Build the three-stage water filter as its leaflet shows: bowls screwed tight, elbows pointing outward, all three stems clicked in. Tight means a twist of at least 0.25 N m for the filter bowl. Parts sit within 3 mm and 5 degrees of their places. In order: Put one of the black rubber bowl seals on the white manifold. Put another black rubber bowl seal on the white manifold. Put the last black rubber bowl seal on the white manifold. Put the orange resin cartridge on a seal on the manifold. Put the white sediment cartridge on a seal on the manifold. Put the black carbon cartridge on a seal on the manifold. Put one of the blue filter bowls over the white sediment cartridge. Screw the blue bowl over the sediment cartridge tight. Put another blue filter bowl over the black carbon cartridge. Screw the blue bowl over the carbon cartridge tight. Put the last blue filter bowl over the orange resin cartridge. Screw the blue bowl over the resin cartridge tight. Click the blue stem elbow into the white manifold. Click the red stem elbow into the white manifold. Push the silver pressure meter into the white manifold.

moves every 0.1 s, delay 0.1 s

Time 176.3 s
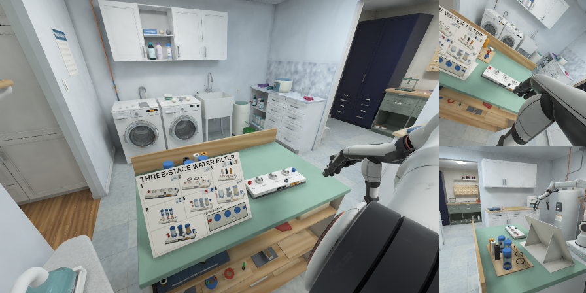C529 R604598352501600499480501598136t521485675i530648677m506649678r482650673l460647646e531540262

hold
R500498500
R500493500e500493500
R499486500e500485500
R499479499e500480500
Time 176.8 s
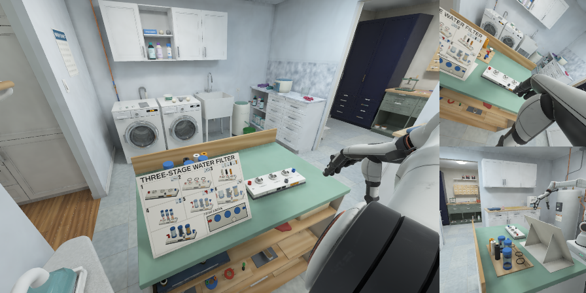C529 R604598352501600499480501598136t521485675i530648677m506649678r482650673l460647646e531540262

R500475499e500480500
R500475500e500480500
R500478500e500479500
R499479500e500479500
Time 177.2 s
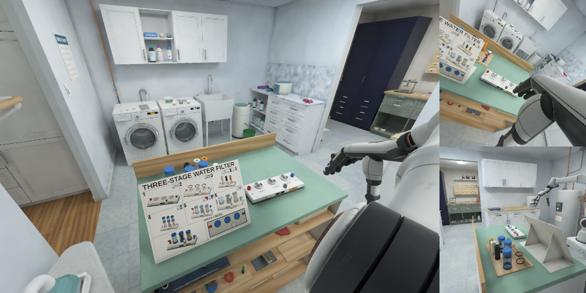C529 R604597352501600499480501598136t521485675i530648677m506649678r482650673l460647646e532540262

R499478500e500479500
R499479500e500479500
R500479500e500479500
R500480499e500480500
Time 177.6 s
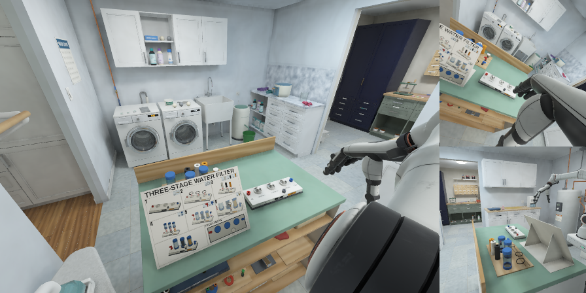C529 R604597352501600499480501598136t521485675i530648677m506649678r482650673l460647646e532540262

R500479499e500480500
R499480500e500480500
R499481500e500480500
R499485500e500480500
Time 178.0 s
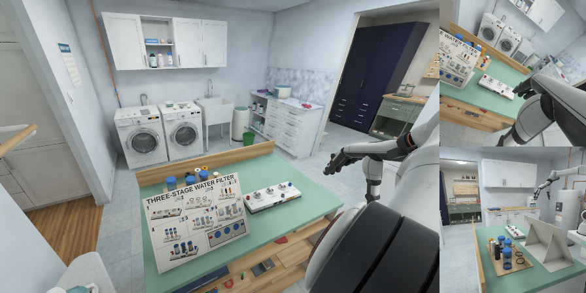C529 R604597352501600499480501598136t521485675i530648677m506649678r482650673l460647646e532541262

R500490500e500485500
hold
hold
hold
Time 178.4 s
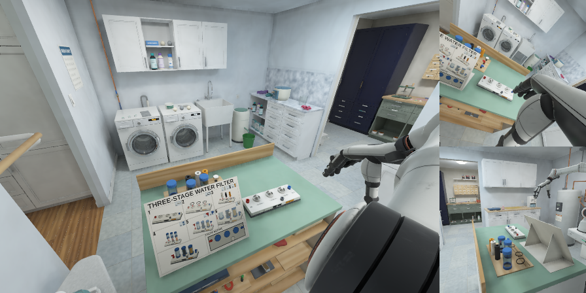C529 R604599352501600499480501598136t521485675i530648677m506649678r482650673l460647646e532540262

hold
hold
B501497500
B505487500
B511472500
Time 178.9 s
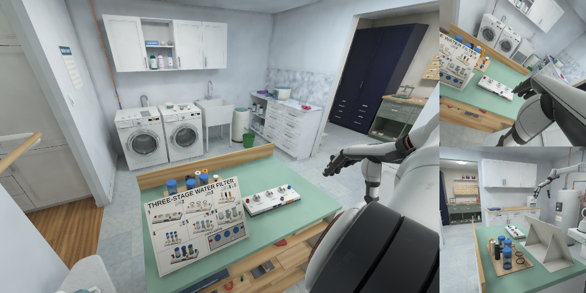C529 R604598352501600499480501598136t521485675i530648677m506649678r482650673l460647646e532540262

B516459500
R503502502 B519452501
B519451501
B518455500
